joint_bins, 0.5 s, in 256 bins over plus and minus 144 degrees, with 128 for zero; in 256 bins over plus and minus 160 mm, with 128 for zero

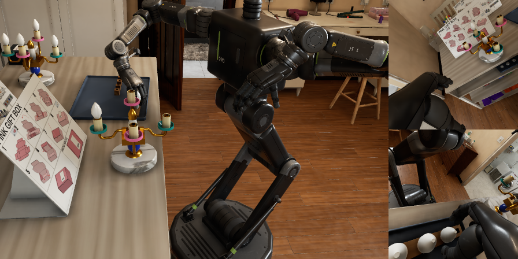R joints 86 79 -108 109 122 -64 -91, 297 -314 917, 0 0 -100, -28 96 0, 52, tips 15 13 124, 24 81 125, 6 81 126, -10 40 66, -22 39 60. L joints 69 120 -38 140 117 -65 9, 236 340 1184, 1 0 -100, -94 34 -1, 96, tips 15 12 123, 21 -106 124, 4 -106 125, -13 -107 122, -28 -104 102. Torso joints 354. Base. Camera 888 991 1652, -48 -70 -52, -84 54 5

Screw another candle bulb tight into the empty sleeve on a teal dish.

127 127 128 127 128 129 127 133 128 131 128 128 126 128 128 125 128 128 128 128 128 128 128 128 128 128 128 128 128 128 255 128 128 128 128 128 128 128 128 128 128 128 128 128 128 128 128 128 128 128
